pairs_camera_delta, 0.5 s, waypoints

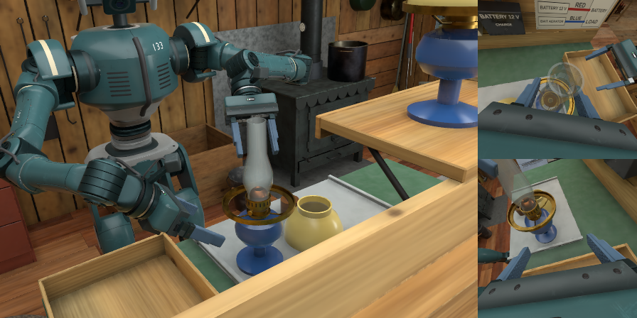R -67 120 756, 70 40 59, 48 35 -80, 110. L 38 -20 840, 14 91 -38, -99 10 -13, 63. Base. Camera 642, -4 -90 -42

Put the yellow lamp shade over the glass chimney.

R: position x=-1 y=+0 z=+0 | L: position x=-2 y=-8 z=+7 rotation rx=+0.2 ry=+0.1 rz=-0.1 grip=+3 | base forward=+0 left=+0 turn_left=+0.0
